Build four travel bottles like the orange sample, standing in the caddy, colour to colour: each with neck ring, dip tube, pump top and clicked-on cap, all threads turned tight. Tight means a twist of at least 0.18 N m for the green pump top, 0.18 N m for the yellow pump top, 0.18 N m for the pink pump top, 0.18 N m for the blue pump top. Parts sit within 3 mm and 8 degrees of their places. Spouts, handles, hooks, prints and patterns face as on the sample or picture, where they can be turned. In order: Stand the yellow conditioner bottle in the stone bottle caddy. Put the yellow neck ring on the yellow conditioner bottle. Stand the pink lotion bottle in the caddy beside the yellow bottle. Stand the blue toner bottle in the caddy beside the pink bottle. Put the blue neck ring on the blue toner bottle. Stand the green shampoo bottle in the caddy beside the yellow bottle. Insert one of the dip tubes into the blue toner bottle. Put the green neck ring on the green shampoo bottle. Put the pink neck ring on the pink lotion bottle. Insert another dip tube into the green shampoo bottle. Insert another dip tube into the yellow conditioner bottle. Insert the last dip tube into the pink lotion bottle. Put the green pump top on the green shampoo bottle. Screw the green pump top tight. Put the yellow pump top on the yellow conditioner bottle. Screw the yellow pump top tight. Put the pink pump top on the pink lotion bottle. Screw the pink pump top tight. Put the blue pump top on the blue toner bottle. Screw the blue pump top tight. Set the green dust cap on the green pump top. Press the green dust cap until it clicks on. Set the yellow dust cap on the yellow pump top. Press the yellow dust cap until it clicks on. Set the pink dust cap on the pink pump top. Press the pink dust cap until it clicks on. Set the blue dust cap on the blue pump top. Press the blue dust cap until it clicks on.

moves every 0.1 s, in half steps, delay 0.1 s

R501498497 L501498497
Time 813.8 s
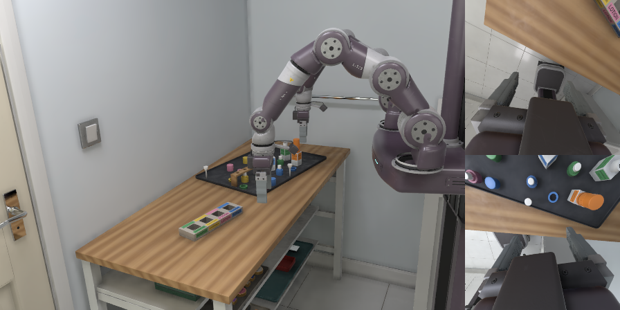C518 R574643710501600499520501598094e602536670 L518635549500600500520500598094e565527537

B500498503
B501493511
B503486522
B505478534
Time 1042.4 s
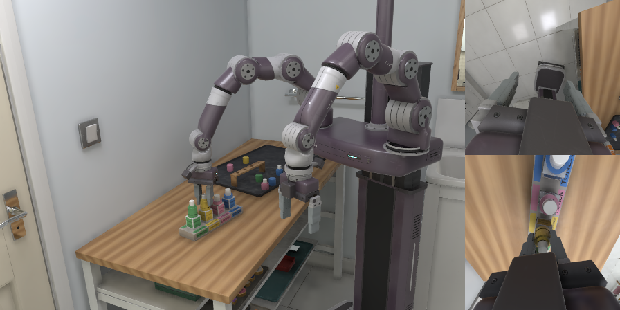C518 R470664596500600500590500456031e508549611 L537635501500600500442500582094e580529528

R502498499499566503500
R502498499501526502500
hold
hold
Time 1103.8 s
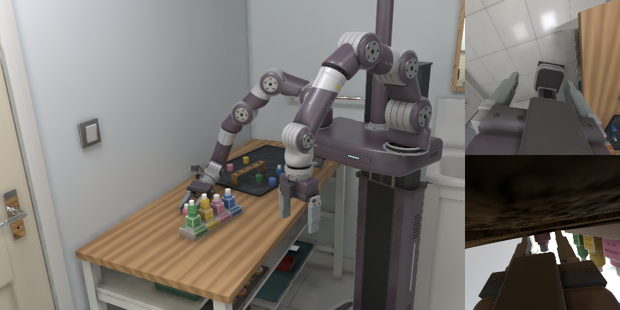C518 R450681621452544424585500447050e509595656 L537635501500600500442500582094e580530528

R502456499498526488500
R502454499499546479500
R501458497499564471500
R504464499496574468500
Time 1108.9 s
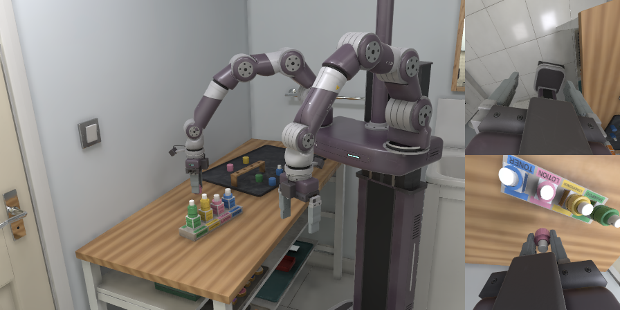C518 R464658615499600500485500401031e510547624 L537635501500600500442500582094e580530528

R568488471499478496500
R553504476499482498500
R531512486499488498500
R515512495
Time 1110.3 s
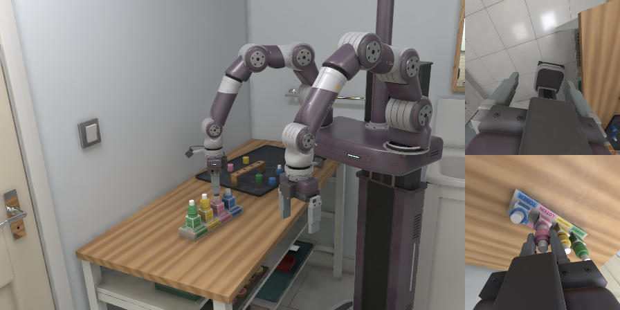C518 R480657608500600500503500400031e518541619 L537635501500600500442500582094e580530528

R502508499
R502506499
R503506501
R503504501
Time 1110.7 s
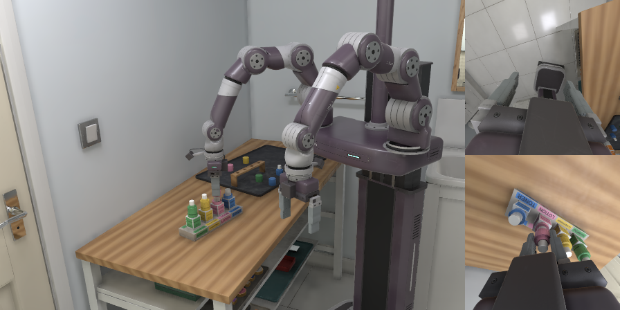C518 R480659608499600500503500400031e517543619 L537635501500600500442500582094e580530528

hold
hold
hold
R503502501
R501508504500502500500
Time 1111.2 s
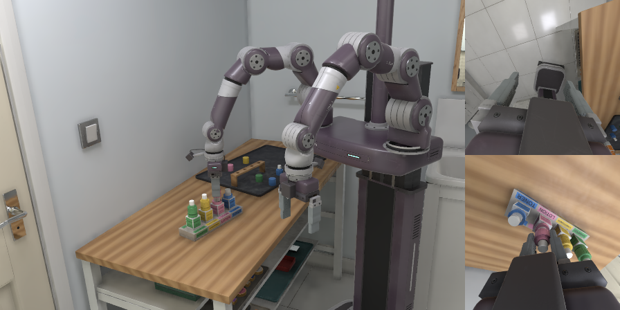C518 R480660608499600500503500400031e517543619 L537635501500600500442500582094e580530528

R501508504500516500500
R501506502498530501500
R502504499498536501500
R503504501500534500500
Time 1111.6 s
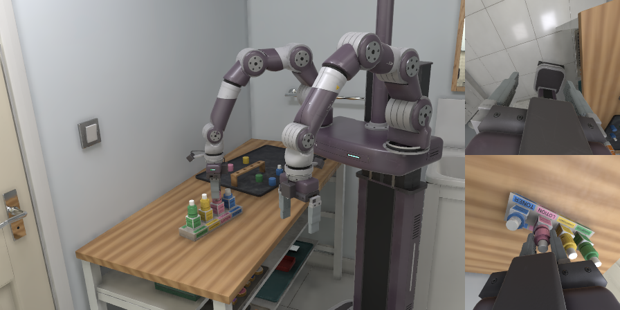C518 R480662608499600499489499401031e516545619 L537635501500600500442500582094e580530528

R500500500501522502500
hold
hold
R501502502
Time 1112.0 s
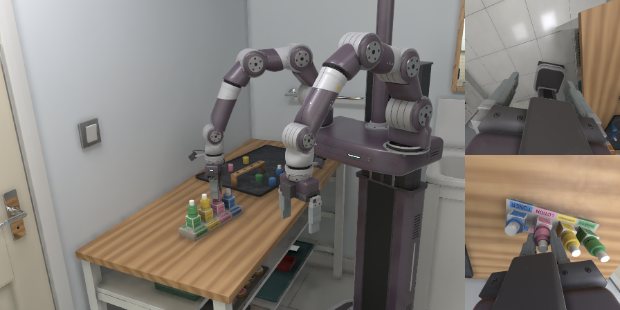C518 R480662608499600500476500403031e516545619 L537635501500600500442500582094e580530528

hold
R501504504500500500500
hold
hold
R503502501500546500500
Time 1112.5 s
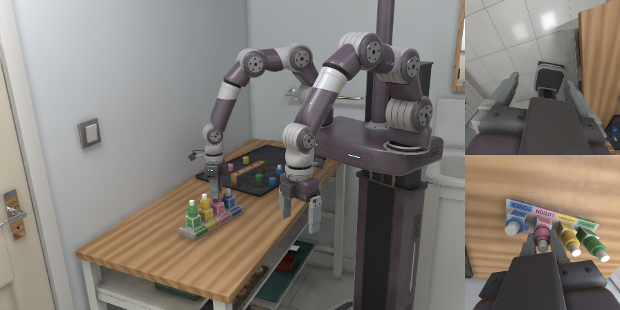C518 R480662608499600500476500403031e515545619 L538635501500600500442500582094e580530528

R503500501498594501500
R503500501498614501500
R503500501498616501500
R504500501498616501500
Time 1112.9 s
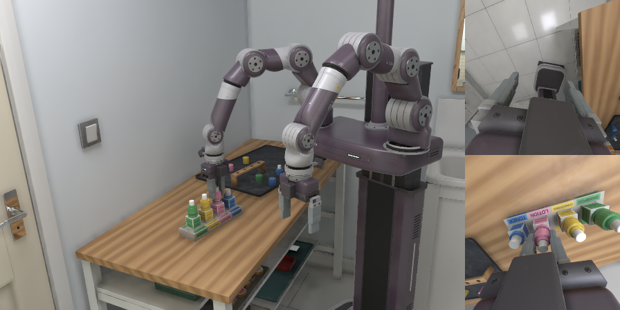C518 R480662608499600500422500438031e515545619 L537635501500600500442500582094e580530528

R503500501498614501500
R502500499498614501500
R502500499496614501500
R502500499496614501500
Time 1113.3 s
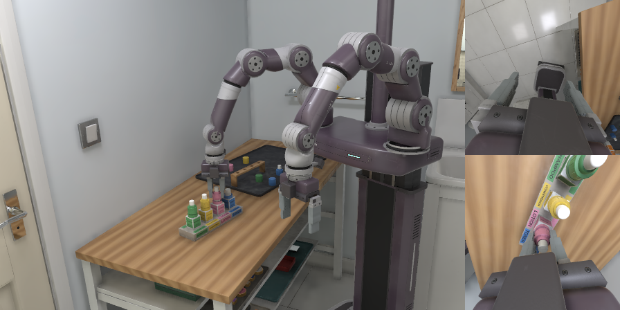C518 R480662608500600501401499517031e515545619 L537635501500600500442500582094e580530528

R502500499496616501500
R502500499498616501500
R502500499498614501500
R502500499498614501500
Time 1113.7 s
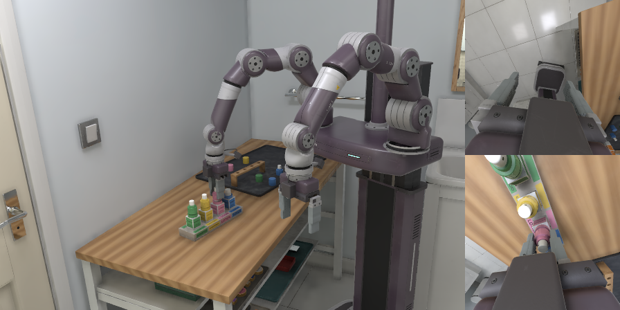C518 R480662608499600500448499585031e515545619 L537635501500600500442500582094e580530528

R502500499498614501500
R500500500498614501500
R500500500498614501500
R500500500496616501500
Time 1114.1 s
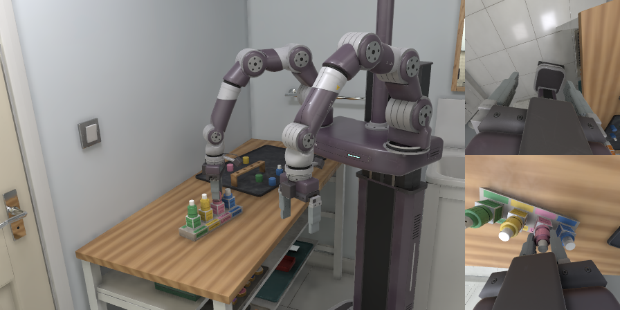C518 R480662608500600500529500596031e515545619 L537635501500600500442500582094e580530528

R500500500499616503500
R500500500499614503500
R500500500498614501500
R500500500496616501500
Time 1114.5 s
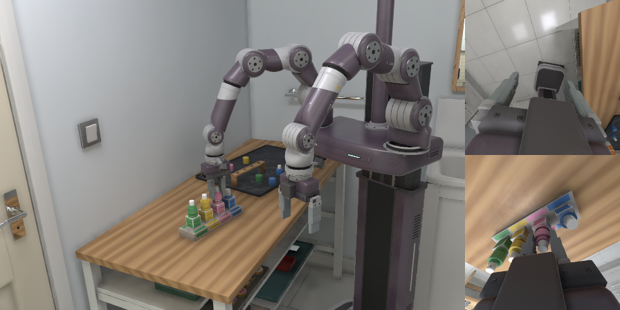C518 R480663608500600500591500542031e515545618 L537635501500600500442500582094e580530528

R500500500499616503500
R500500500499614503500
R498500501498614501500
R498500501498614501500
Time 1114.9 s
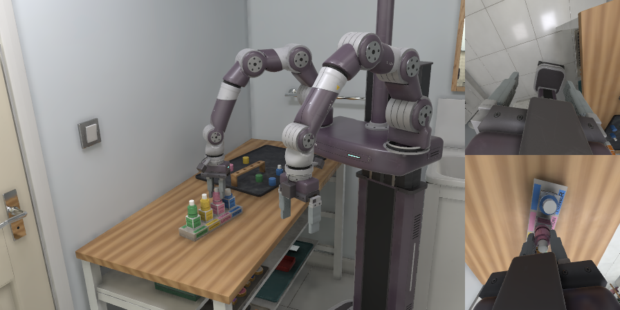C518 R480663608500600500591500460031e515545618 L537635501500600500442500582094e580530528

R499500503499608503510
R501500502499568503507
R503500501501518502500
R503498501501454502500e504504499
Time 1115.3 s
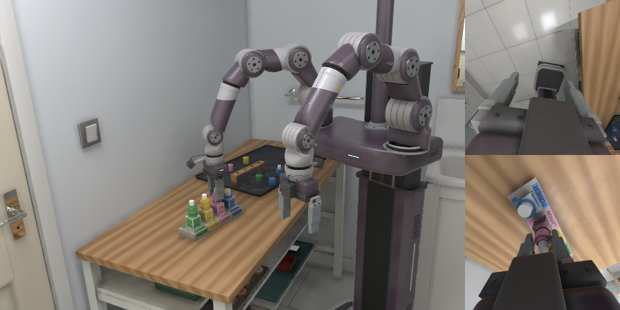C518 R480663608499600500551500414038e515545619 L537635501500600500442500582094e580530528

R503498501502406499500
R503496501502384499500
R502496499500378500500
R503498501500378500500
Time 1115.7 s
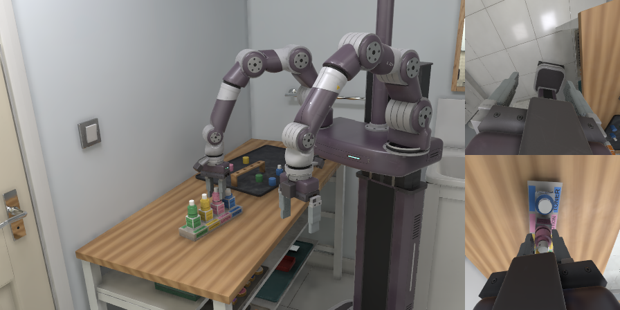C518 R480663608500600500594500465038e515545619 L537635501500600500442500582094e580530529

R503500501502380499500
R503498501503380501500
R502498499500378500500
R502498499500378500500
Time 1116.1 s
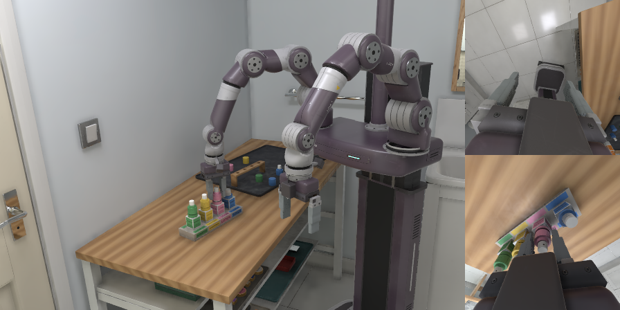C518 R480663608500600500586500551038e515545619 L537635501500600500442500582094e580530529

R503498501502380499500
R503498501503380501500
R502498499500378500500
R502498499500378500500
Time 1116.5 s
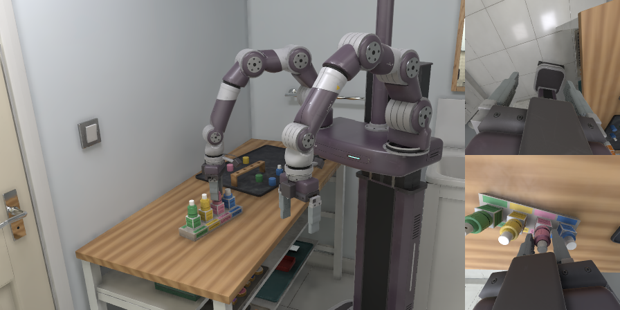C518 R480663608500600500503500600038e515545619 L537635501500600500442500582094e580530529

R503498501501380502500
R503498501503380501500
R502498499502380499500
R502498499502380499500
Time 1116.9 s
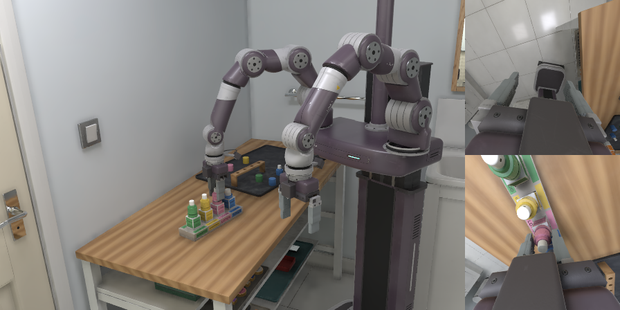C518 R480663608500600500432500573038e515545619 L537635501500600500442500582094e580530529

R503498501500378500500e507508502 Le493496498
R503498501501378502500
R501498502501380502500
R502498499503380501500
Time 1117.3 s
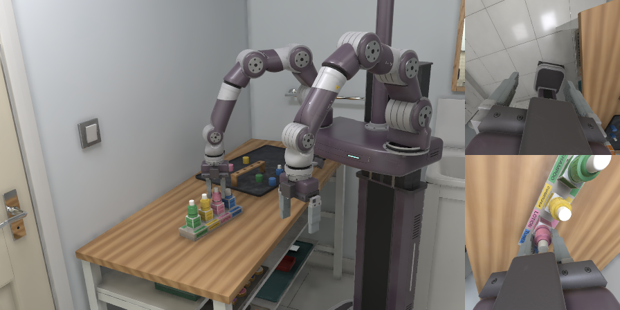C518 R480663608500600500400500493038e516546619 L537635501500600500442500582094e580530528

R502498499502380499500
R502498499500378500500
R503498501500378500500
R503498501501380502500
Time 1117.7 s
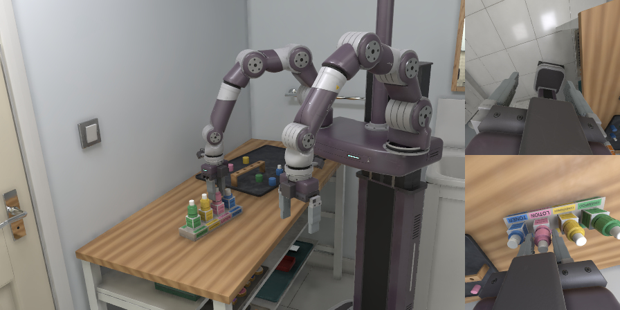C518 R480663608500600500443500418038e515546619 L537635501500600500442500582094e580530528

R503498501501388502486
R503498501500428500500
hold
R503500501500496500500
